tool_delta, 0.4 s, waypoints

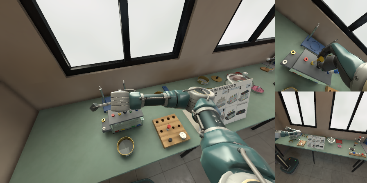R -114 493 346, -2 100 5, -29 -5 96, 7, tips 15 35 124, 24 58 125, 5 56 125, -10 43 56, -22 42 51. Base. Head -12 46. Camera 702, 0 72 69, 100 0 0

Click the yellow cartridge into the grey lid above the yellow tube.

R500499510500500500493t501519493i498489496m500491496r500500500l500500500 B500500500
